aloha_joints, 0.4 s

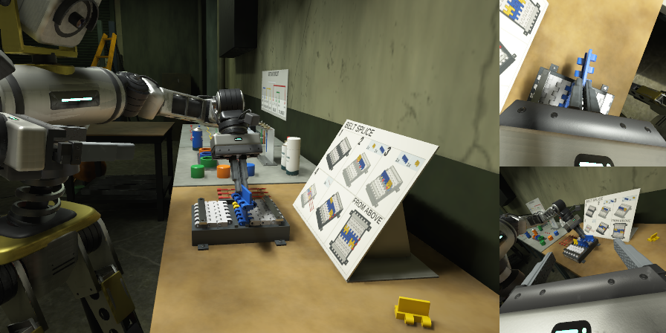R joints -3 42 26 141 -64 69 -28, 304 -155 1127, 29 95 -15, 95 -30 -8, 110. L joints 53 68 -52 133 -102 74 9, 383 184 976, 30 -36 -88, -77 -64 0, 4. Torso joints 418. Base. Camera 668 -538 1217, -34 91 -24, 94 35 2
[0.931, 1.187, -0.902, 2.313, -1.773, 1.284, 0.160, 0.04, -0.060, 0.740, 0.456, 2.459, -1.124, 1.199, -0.481, 1.00, 0.418, 0.000, 0.000, 0.000]

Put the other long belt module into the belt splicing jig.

[0.839, 1.621, -0.824, 2.308, -1.396, 1.098, -0.314, 0.00, -0.060, 0.740, 0.456, 2.458, -1.124, 1.199, -0.481, 1.00, 0.418, 0.000, 0.000, 0.000]
